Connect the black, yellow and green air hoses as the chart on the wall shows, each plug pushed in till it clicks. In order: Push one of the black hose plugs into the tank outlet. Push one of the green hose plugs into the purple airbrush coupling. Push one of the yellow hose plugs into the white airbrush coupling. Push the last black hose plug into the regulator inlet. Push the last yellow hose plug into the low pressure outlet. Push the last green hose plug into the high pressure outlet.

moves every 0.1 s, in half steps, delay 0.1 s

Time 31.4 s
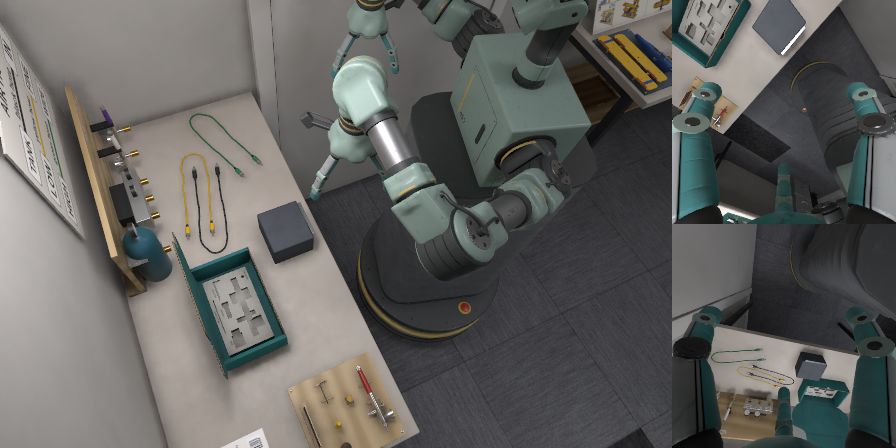C561 R530701473500600500516500401142t500418647i571541647m429541647e527670537 L521694386500600500484500599142t500582647i571459647m429459647e558656331

R502498500 L502498500
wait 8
Rt500501500i499500500m501500500 L506496499
R504496499t500509500i492496500m508496500 L517494496500496502500
R504494499t500512500i490494500m510494500 L533488493499492504500
Rt500511500i491494500m509494500 L561480484499484506500
Rt500508499i491495499m509495499 L588472478499476508500
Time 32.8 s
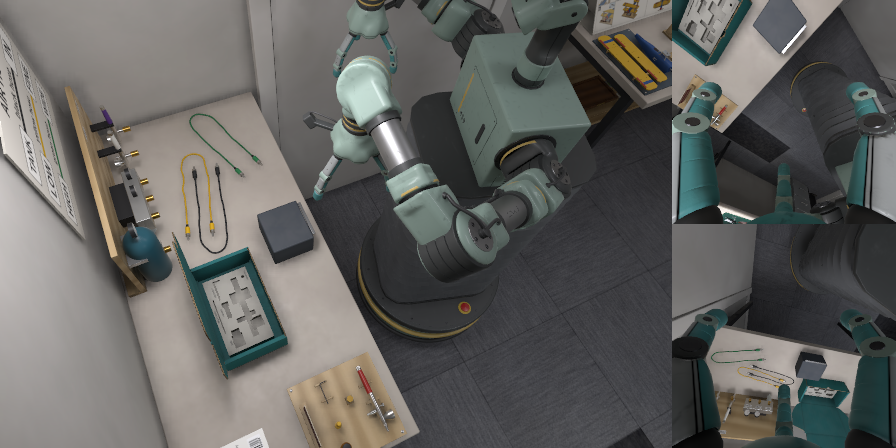C561 R530701473501600500516500401131t500426647i564537647m436537647e527670536 L522694386499600500483500598142t500582647i571459647m429459647e559656329

Rt500506500i491495500m509495500 L611468473501470510500
Rt500505500i491495500m509495500 L621468470500468512500
Rt500506500i490494500m510494500 L627472469500466512500
Rt500507500i490494500m510494500 L628478467500464512500
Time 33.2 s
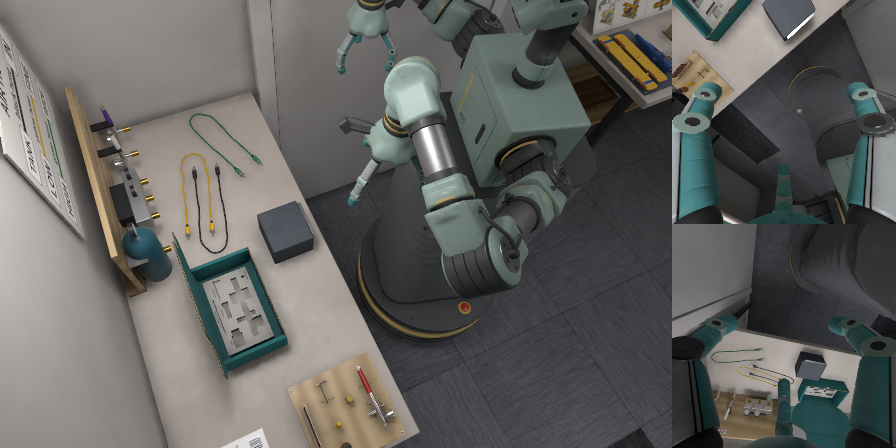C561 R530701472501600500516500401109t500435647i553531647m447531647e527670536 L539689382493600499467499595142t500582647i571459647m429459647e568655322

Rt500508500i490494500m510494500 L623482469500466512500
Rt500508500i490494498m510494498 L615488472503468510500
Rt500508500i490494494m510494494 L592492478503474508500
Rt500508500i490494490m510494490 L567496485501482504500
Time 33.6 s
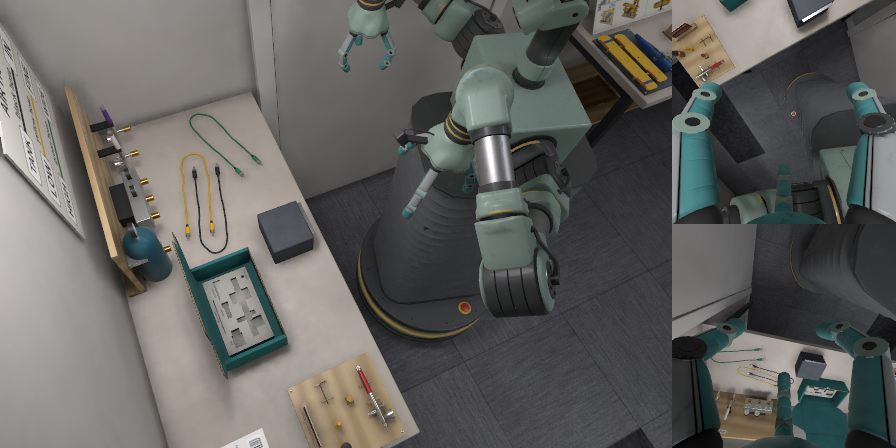C561 R530701472501600500516500401084t500445647i541524646m459524646e527670536 L559686376485599497449495586142t500582647i571459647m429459647e579655315

Rt500508500i489494488m511494488 L537496493500490502500
Rt500512494i490494491m510494491
Rt500512490i491495495m509495495 L506498501
Rt500511488i491495499m509495499
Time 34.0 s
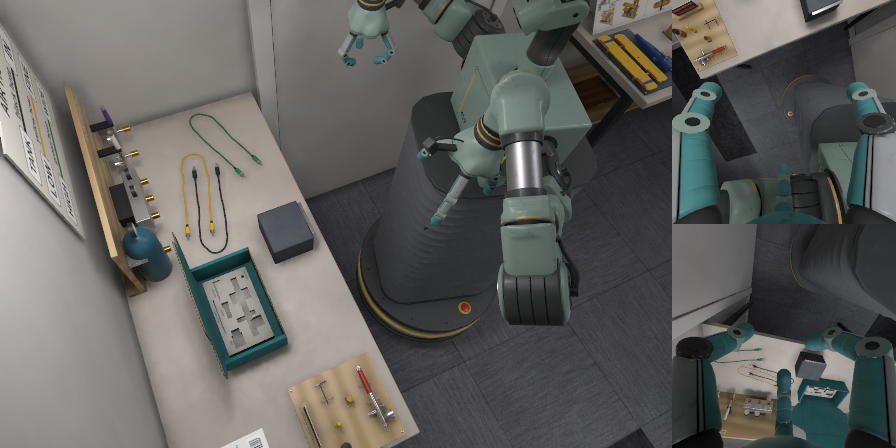C561 R530701472500600500516500401055t500456646i527516634m473516634e527670536 L568686374483598497443493582142t500582647i571459647m429459647e584655312

Rt500511491i495497500m505497500
Rt500509495i496497500m504497500
Rt500507498i497498500m503498500
Rt500505500
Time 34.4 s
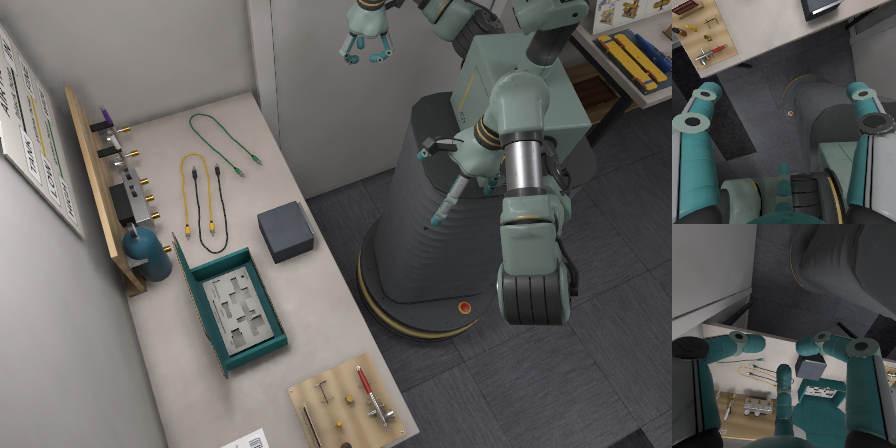C561 R530701472501600500516500401033t500471633i519511633m480511633e527670536 L568686374483599497442493582142t500582647i571459647m429459647e584655312

R504496503t500505500 L506496503
Rt500506500
Rt500504498i495498497m505498497
R504496501t500503500i499500500m501500500
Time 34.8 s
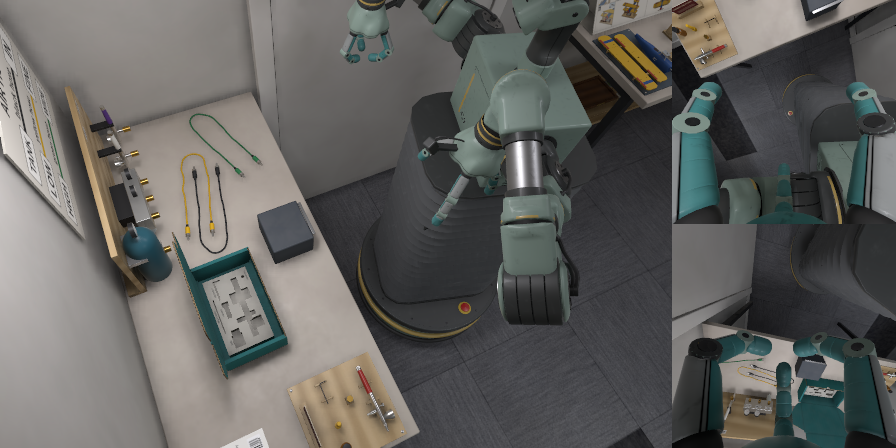C561 R530701472500600500516500401026t500477633i517510633m483510633e527669536 L568686374483599497442493582142t500582647i571459647m429459647e584655312

Rt500503498i495498497m505498497
Rt500501501i502501501m498501501
hold
B503502501
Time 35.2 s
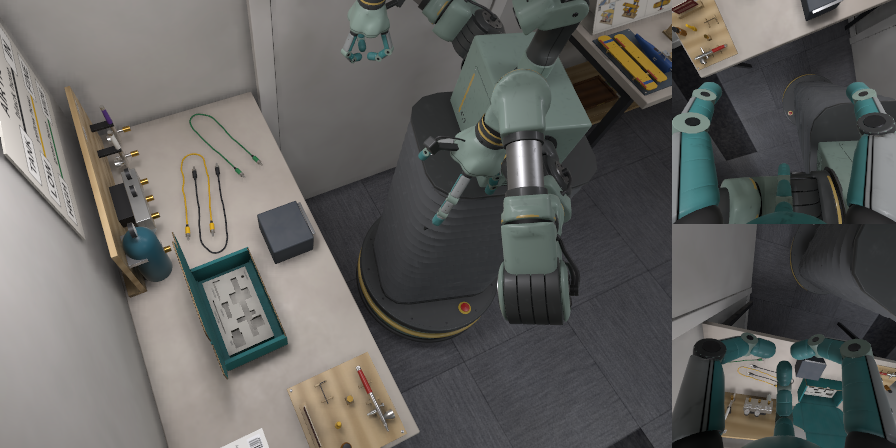C561 R530701472500600500516500401018t500481631i514508631m486508631e527669536 L568686374483599497443493582142t500582647i571459647m429459647e584655312

B511508504
B522516508
B532524513
B541530516
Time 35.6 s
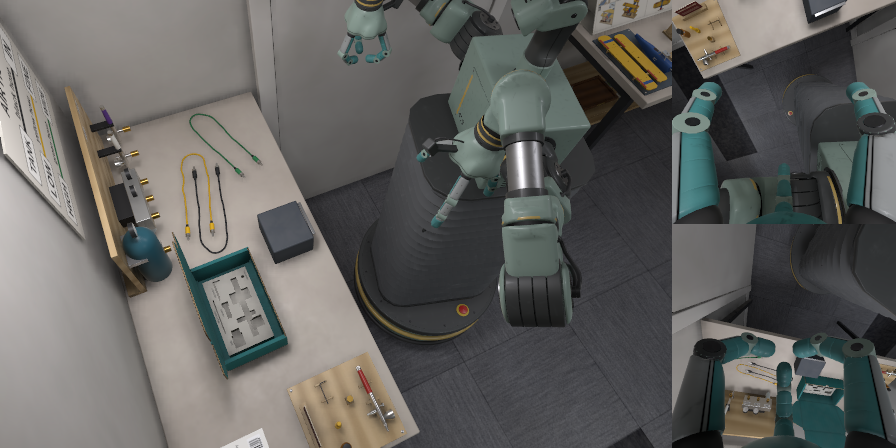C561 R527700469500600500517500401023t500481633i517510632m483510632e522669531 L566685372483598496442493581142t500582647i571459647m429459647e581655308

B547535519
B549537520
B548537519
B545534518
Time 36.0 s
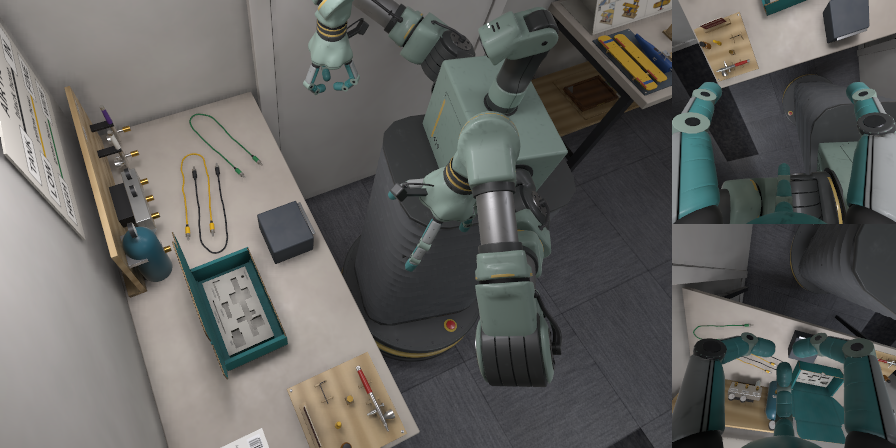C561 R507701445501600500522500402023t500481633i517510632m483510632e501669509 L551686349484599496437493578142t500582647i571459647m429459647e572655289

B539529516
B530522512
B520514507
hold
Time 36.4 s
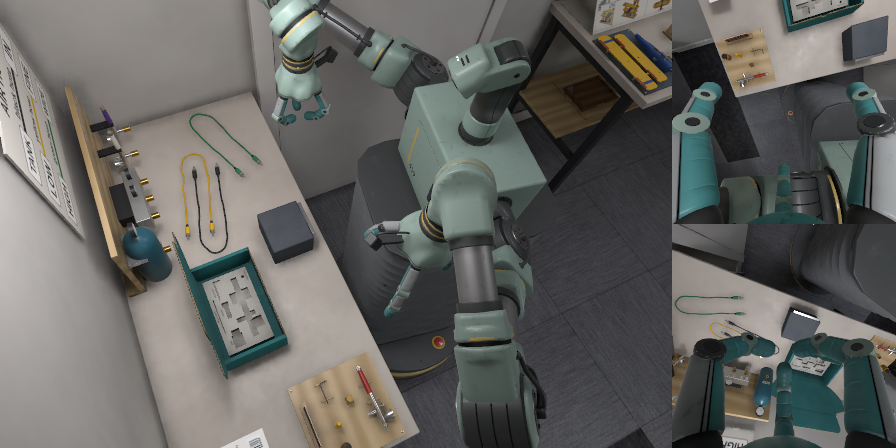C561 R493701424501600501527501404023t500481633i517510632m483510632e483669488 L542686331484599495434493575142t500582647i571459647m429459647e565654272

hold
hold
hold
hold
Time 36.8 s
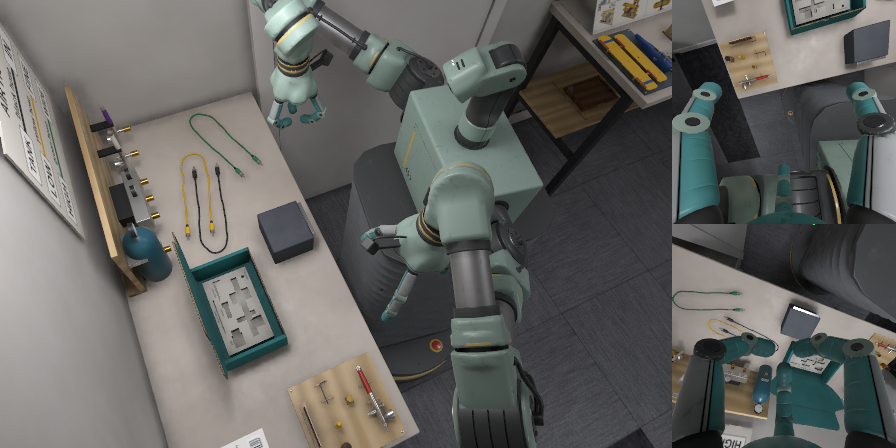C561 R493700424500600500527500404023t500481633i517510632m483510632e481669486 L542685331483598494434493575142t500582647i571459647m429459647e563654270

hold
hold
hold
hold
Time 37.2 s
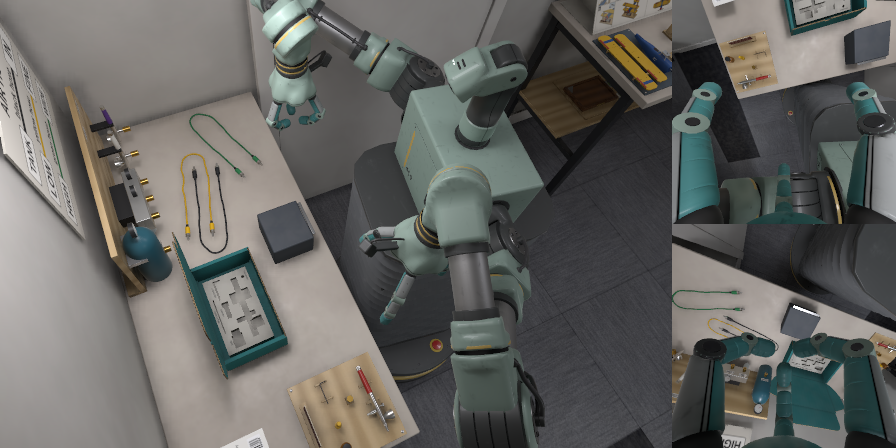C561 R492701422501600500527500404023t500481633i517510632m483510632e481669486 L540686329484599495433493574142t500582647i571459647m429459647e564655270

R503498505 L503498505
R502508502e500510500 L502508502e498512500
R500524500e500526500 L500524500e498526500
R500542498e498544500 L502542500e498544500
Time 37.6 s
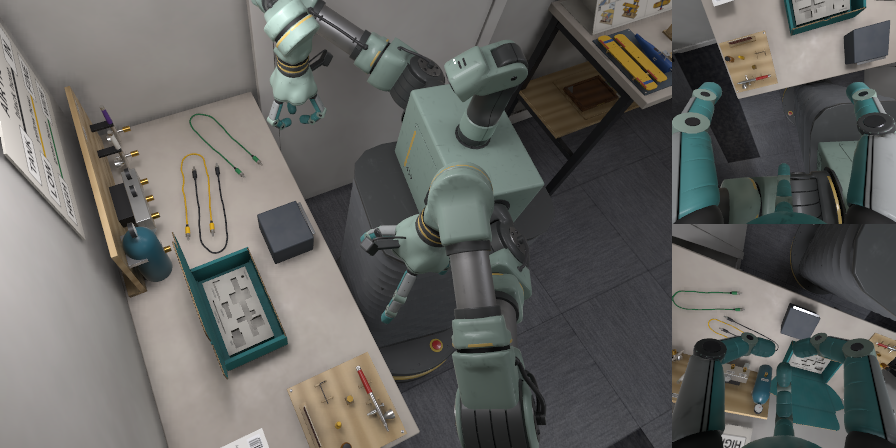C561 R492701423500600500527500404023t500481633i517510632m483510632e481670486 L541686330484598495434493574142t500582647i571459647m429459647e563655270

R502556500e498556500 L502556500e496556497
R504560501e496560499 L504560503e496560497
R504556503e498558500 L502556502e496558497
R502550502e498554500 L502550502e498554500
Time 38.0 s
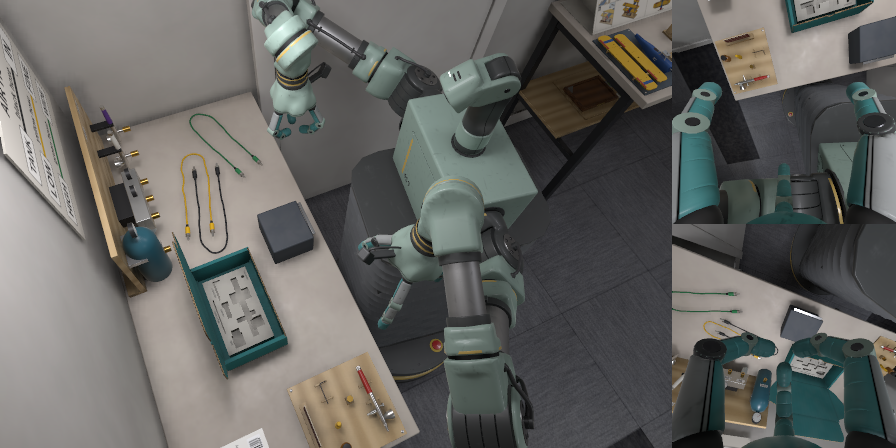C561 R492710423500600500527500404023t500481633i517510632m483510632e481678486 L541695330484599495434493574142t500582647i571459647m429459647e563663270

R502546500e500550500 L502546500e500552500
R502546500e500550498 L502544500e500550500
R502538500e502542498 L504536501e502546502
Re502528498 L504522503e502530502
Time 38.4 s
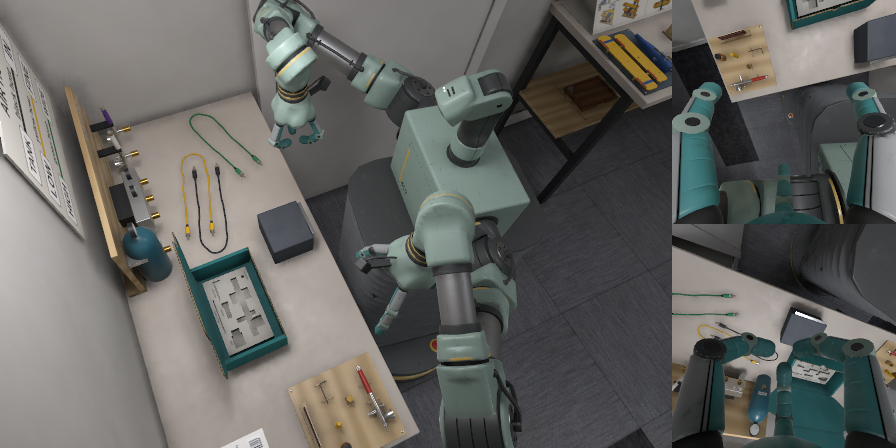C561 R492719423500600500527500404023t500481633i517510632m483510632e481687486 L541704330484599495434493574142t500582647i571459647m429459647e563672270

hold
L502500502
hold
hold
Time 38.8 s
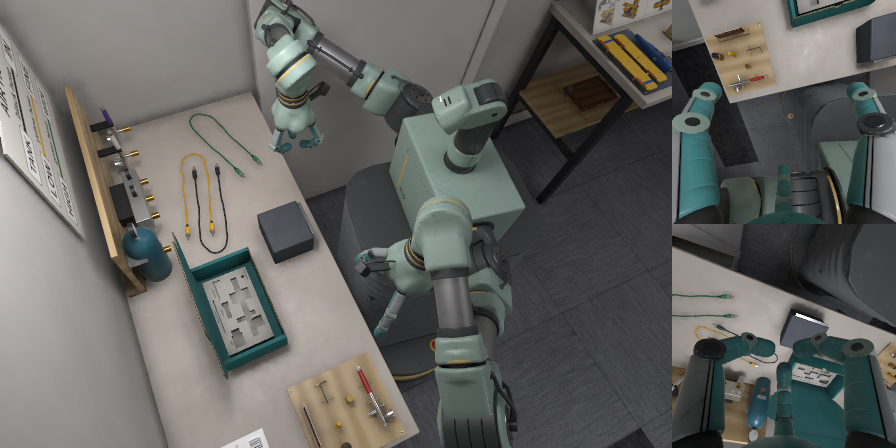C561 R492721423500600500527500404023t500481633i517510632m483510632e481690486 L541706330484599495433493574142t500582647i571459647m429459647e564676270

hold
R490508503502500500500
R473518504504500501500
R447536505510502503500
R422552507514502504500
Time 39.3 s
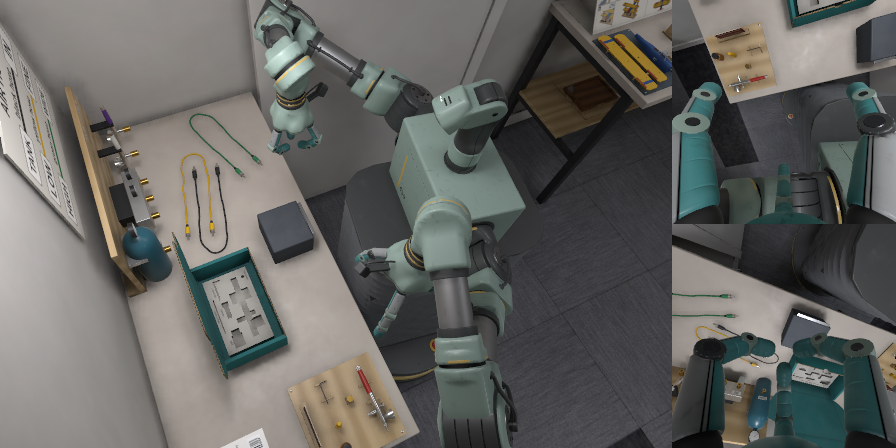C561 R491722423500600501527501404023t500481633i517510632m483510632e481691486 L541707330484599495434493574142t500582647i571459647m429459647e563676270

R404564509519502507500
R394570509523502507500
R390572509529502510500
R390572509531502510500
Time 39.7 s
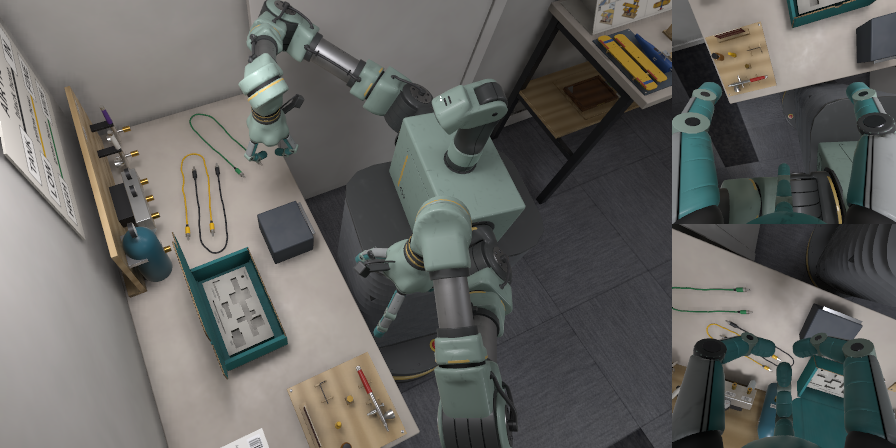C561 R475733424498599511526511404023t500481633i517510632m483510632e480692485 L541707330484599495434493574142t500582647i571459647m429459647e563676270

R390572509533502511500
R388572509533502511500
R388572509533502511500
R390572509531500510500
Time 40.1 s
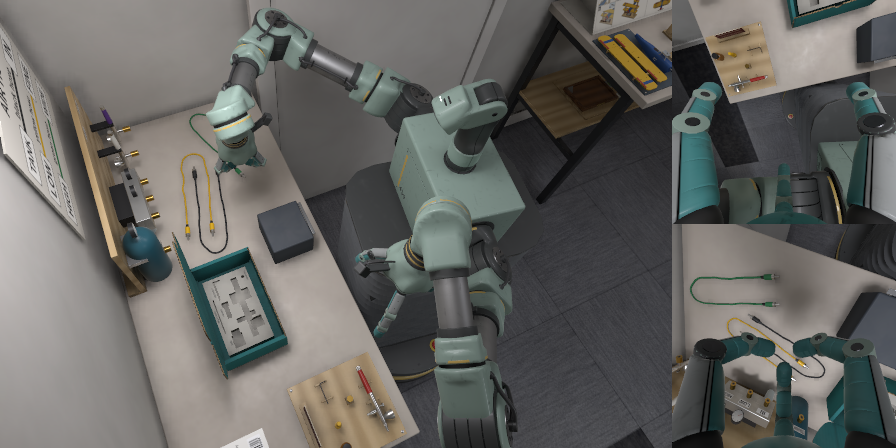C561 R458744426494596527524528407023t500481633i517510632m483510632e477693477 L541707330484599495433493574142t500582647i571459647m429459647e563676270

R392574507529500510500
R392576507527500510500
R398580510523502507500
R409582514519502507500
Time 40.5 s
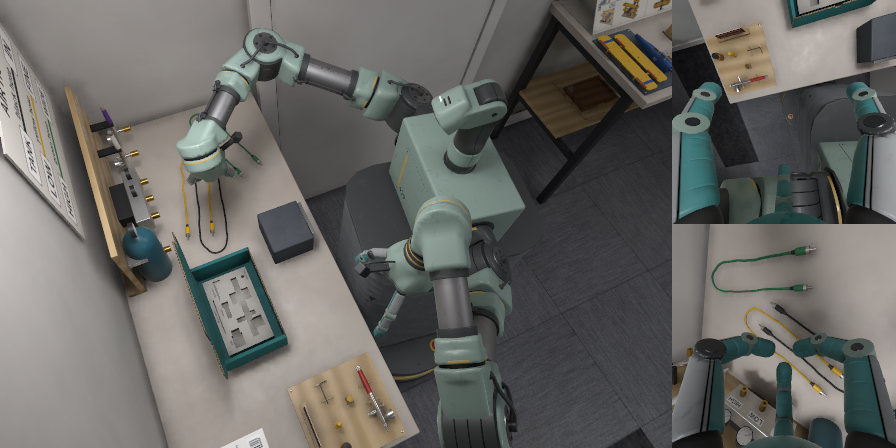C561 R436758428490588546521547414023t500481633i517510632m483510632e473697464 L541707330484599495434493574142t500582647i571459647m429459647e563676270

R432582525513500506500
R455578532
R475562533
R490544527
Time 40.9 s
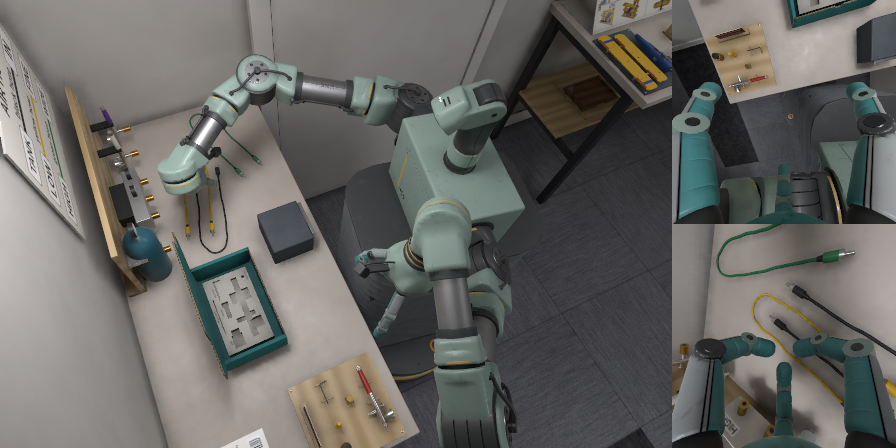C561 R423772431488583554519556419023t500481633i517510632m483510632e470707456 L541707329484599495434493574142t500582647i571459647m429459647e563676270

R498522516
R501508508
hold
hold
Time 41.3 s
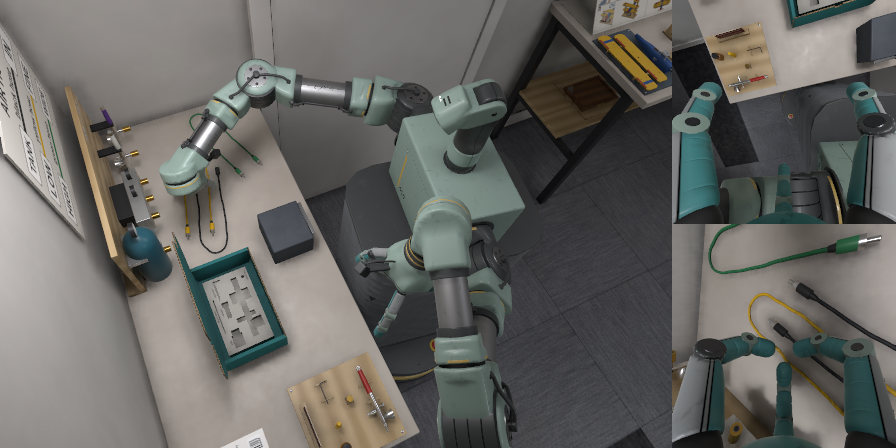C561 R421778435487583554519556419023t500481633i517510632m483510632e470711458 L541707330484599495434493574142t500582647i571459647m429459647e564676270

hold
R510498503
R522498505
R539498509
R553496511
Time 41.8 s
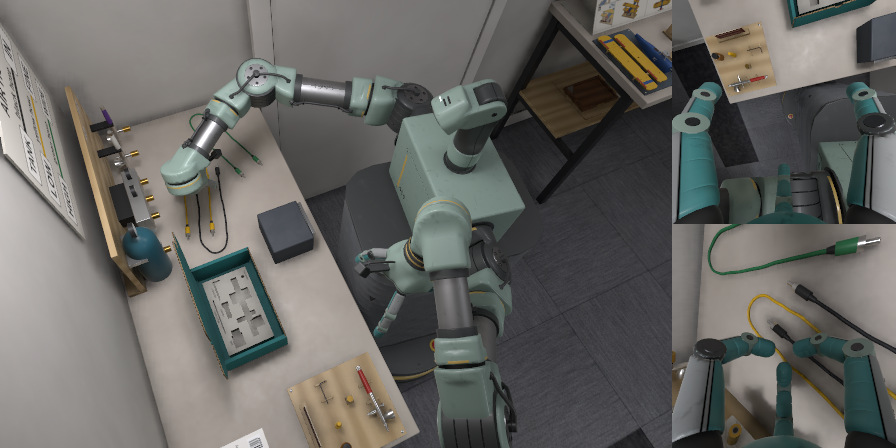C561 R422778435487583554519556419023t500481633i517510632m483510632e470711459 L541707330484599495434493574142t500582647i571459647m429459647e564676270

R563496513
R565498513e506484529
R555498512
R539498509
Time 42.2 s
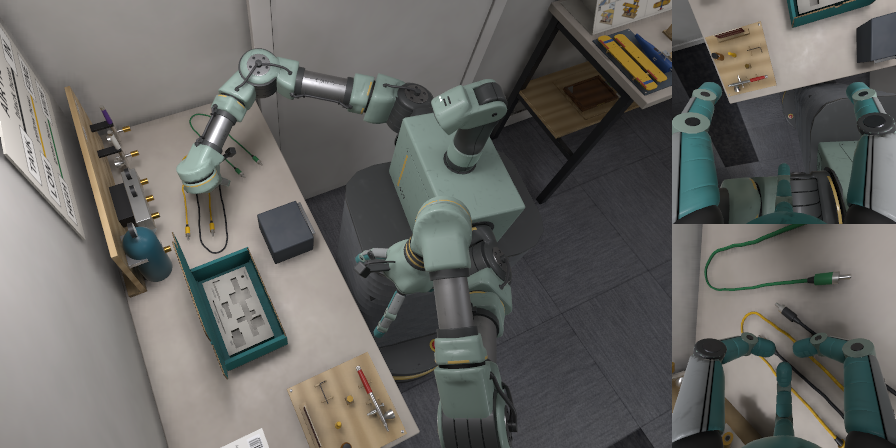C561 R432778437487583554519556419023t500481633i517510632m483510632e471709465 L541707330484599495434493574142t500582647i571459647m429459647e564676270

R523498505
R512498504
hold
hold
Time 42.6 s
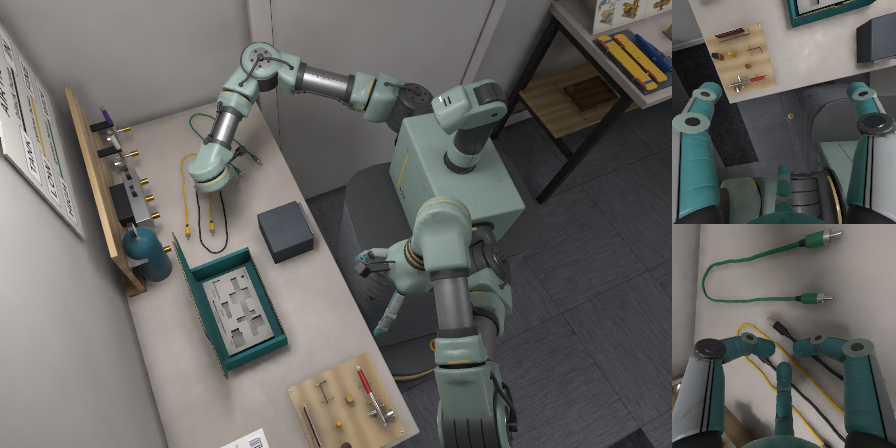C561 R437778438487583554519556419023t500481633i517510632m483510632e471707468 L541707330484599495433493574142t500582647i571459647m429459647e564676270

hold
R499502510
R497510520
R495524536500502500500
R494534542
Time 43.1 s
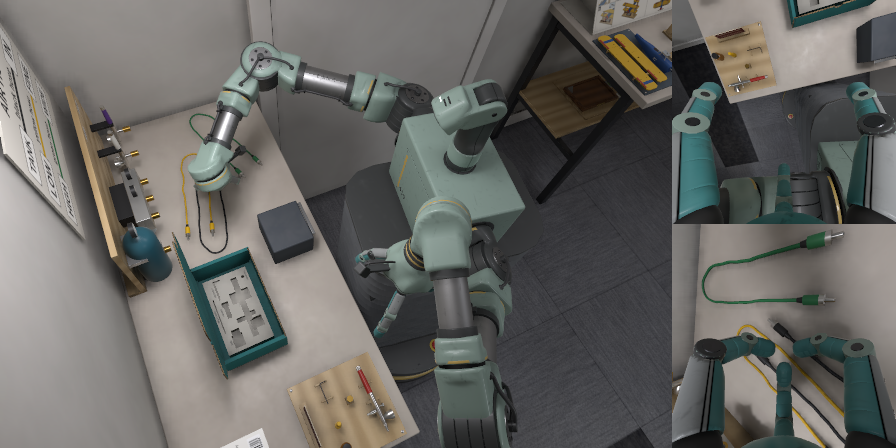C561 R437779439487583554519556419023t500481633i517510632m483510632e472708469 L541707330484599495434493574142t500582647i571459647m429459647e564676270

R495542534
R497542520
R499532508
R502520502
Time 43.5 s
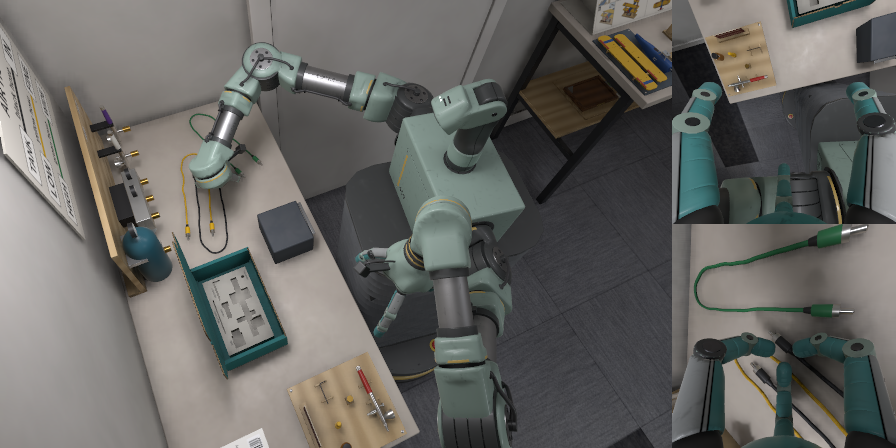C561 R435786445488583554518556419023t500481633i517510632m483510632e472712472 L541707330484599495434493574142t500582647i571459647m429459647e564676270

hold
hold
Rm499502502
Rm499503502
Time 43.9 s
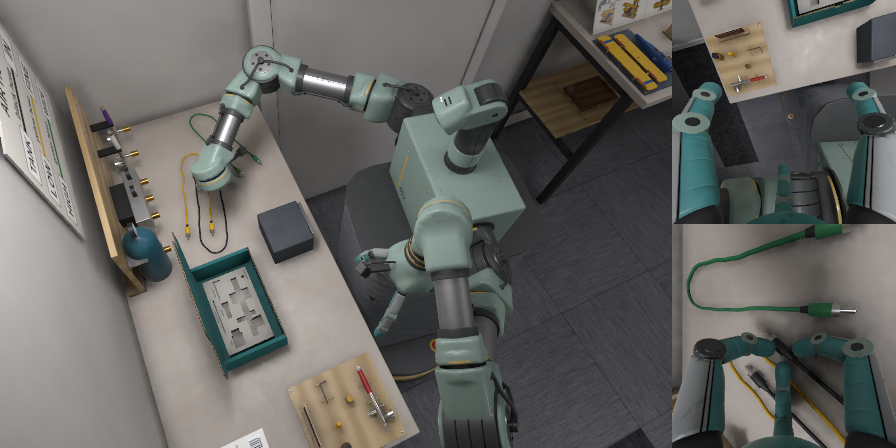C561 R435788445487583554518555419022t500481633i517509632m484508631e472714472 L541707330484599495434493574142t500582647i571459647m429459647e564676270

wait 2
Rt500505500i496498500m503500501
hold
Rt500505500i496498500m504499501
Rt500504500i496498500m504499501
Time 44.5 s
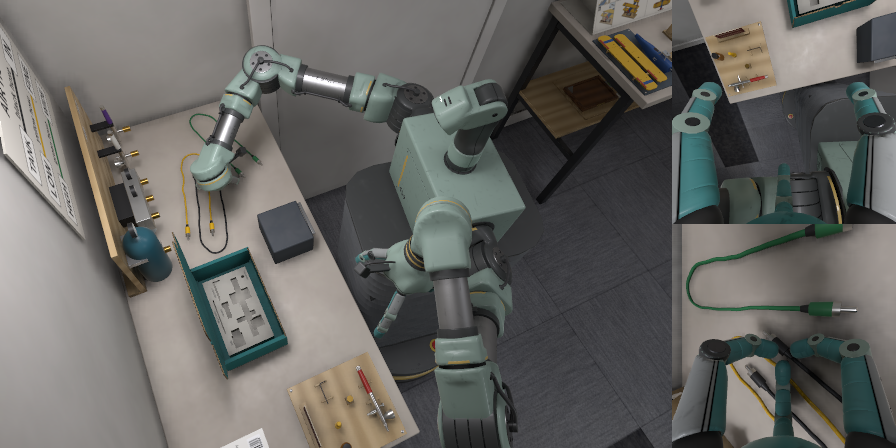C561 R435788445487583554518555419015t500485633i514508632m486507632e472714473 L541707330484599495433493574142t500582647i571459647m429459647e564676270

Rt500499500i496498500m504499501
Rt500499500i496498500m504499500
Ri496498500m505499500
Ri501500500m505499500
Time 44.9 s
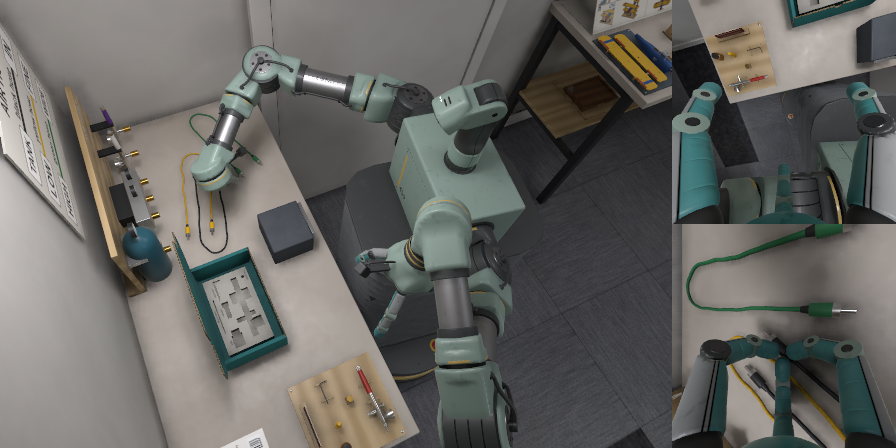C561 R435788445487583554518555419010t500485632i510506633m489505632e472714472 L541707330484599495434493574142t500582647i571459647m429459647e564676270

Rt500502499i497499498m503500499
Rt500505498i494497496m506498496
R504500503t500506497i492496495m506498495
R504494501m507498495
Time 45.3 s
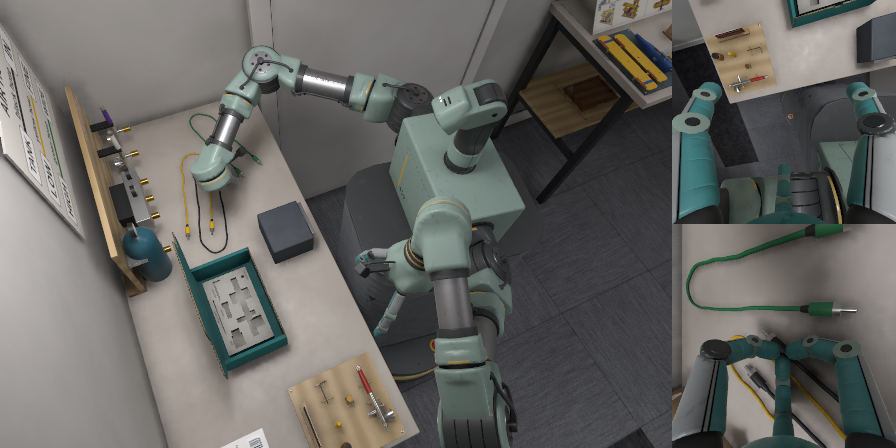C561 R435788445487583554518555419008t500487632i510505633m491504633e472714472 L541707330484599495434493574142t500582647i571459647m429459647e564676270

R505482497t500505498i491495494m508497494
R505466491t500504498i490495493m509497493
R502446486t500504498m510496493
R498432486t500503499i489495493m511496493
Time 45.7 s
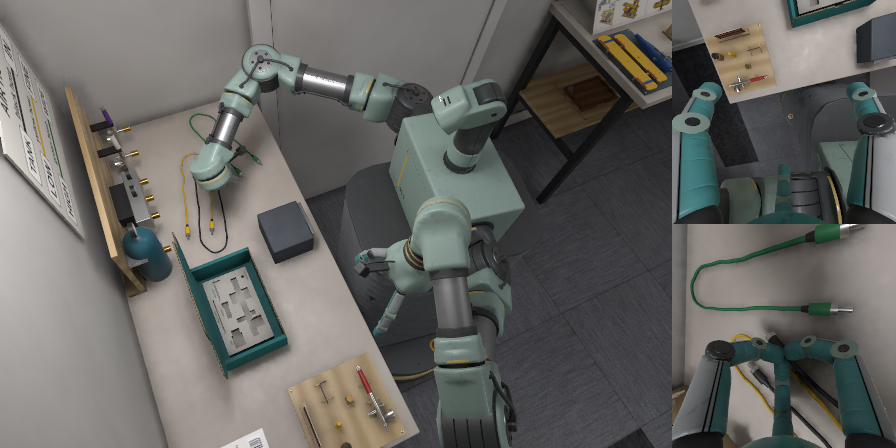C561 R436785444488583554518556419003t500491629i509503632m490503632e472713472 L541707330484599495434493574142t500582647i571459647m429459647e564676270

R496432487t500503499i489495492
R495442491
R497460495t500503499i488495492m512496492
hold
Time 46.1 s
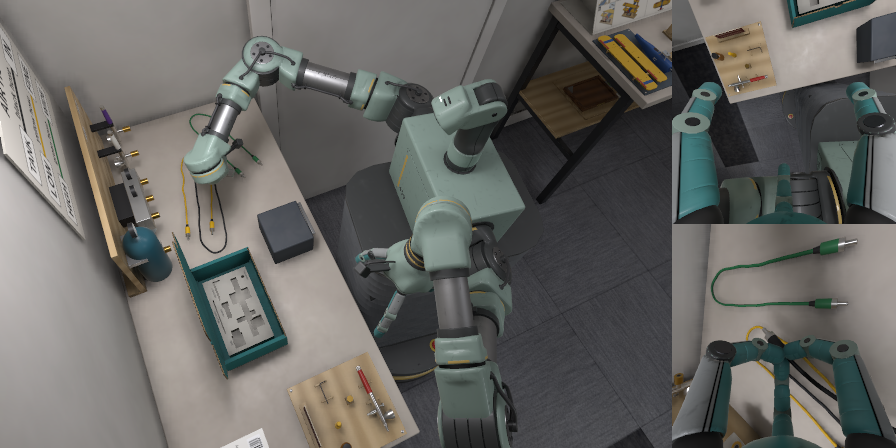C561 R435776442488583554518556419002t500492629i509503633m491502633e472705470 L541707330484599495434493574142t500582647i571459647m429459647e564676270

Rt500504499
R502496500t500504498
hold
hold
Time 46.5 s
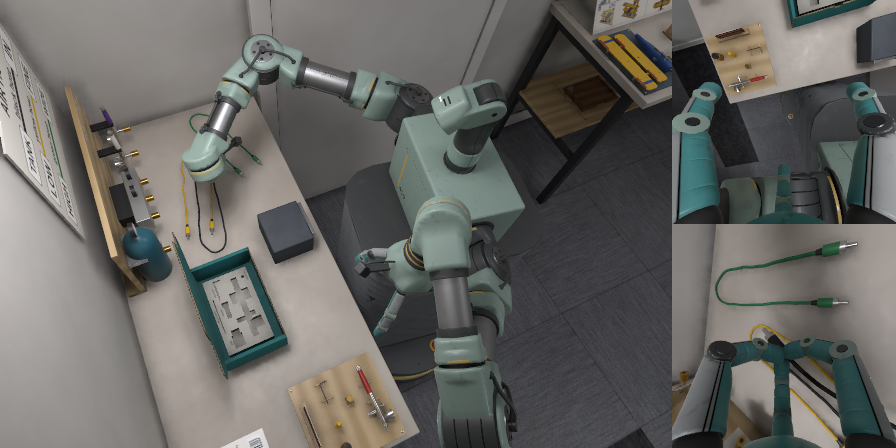C561 R434773441488583554518556419002t500492630i509503633m491502633e472704470 L541707330484599495434493574142t500582647i571459647m429459647e564676270

hold
hold
hold
hold
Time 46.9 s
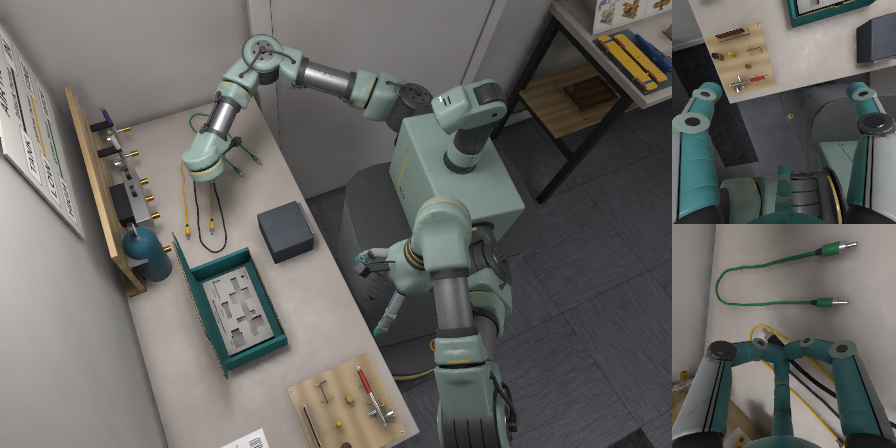C561 R434773441488583554518556419002t500492630i509503633m491502633e472704470 L541707330484599495434493574142t500582647i571459647m429459647e564676270

hold
R508490503500494500500
R512482504502488502500
R518468504501476504500
